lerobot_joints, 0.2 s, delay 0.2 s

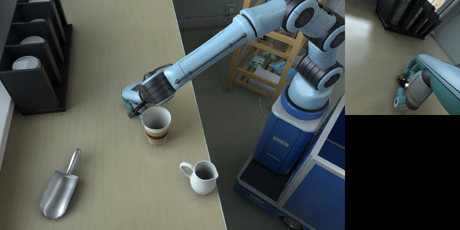R joints -64 22 23 69 -41 65 89, 683 615 -1, -1 -7 -100, 99 -16 0, 25, tips 19 26 128, 20 86 130, 7 52 89, -12 48 79, -26 47 71. Camera 183 1082 873, 36 -49 -79, -80 -60 1
{"j1.pos": -63.8, "j2.pos": 21.7, "j3.pos": 23.3, "j4.pos": 68.6, "j5.pos": -41.1, "j6.pos": 64.6, "j7.pos": 89.0, "grip.pos": 22, "thumb_x.pos": 19.3, "thumb_y.pos": 25.8, "thumb_z.pos": 127.8, "index_x.pos": 19.8, "index_y.pos": 85.8, "index_z.pos": 129.6, "middle_x.pos": 7.3, "middle_y.pos": 51.8, "middle_z.pos": 88.5, "ring_x.pos": -11.8, "ring_y.pos": 48.1, "ring_z.pos": 78.7, "little_x.pos": -25.7, "little_y.pos": 46.7, "little_z.pos": 71.2}

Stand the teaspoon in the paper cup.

{"j1.pos": -63.8, "j2.pos": 21.8, "j3.pos": 23.7, "j4.pos": 68.8, "j5.pos": -41.4, "j6.pos": 63.8, "j7.pos": 89.7, "grip.pos": 22, "thumb_x.pos": 20.1, "thumb_y.pos": 26.8, "thumb_z.pos": 128.6, "index_x.pos": 19.8, "index_y.pos": 86.0, "index_z.pos": 129.6, "middle_x.pos": 6.8, "middle_y.pos": 51.8, "middle_z.pos": 88.8, "ring_x.pos": -11.9, "ring_y.pos": 48.1, "ring_z.pos": 78.2, "little_x.pos": -25.4, "little_y.pos": 46.7, "little_z.pos": 71.3}
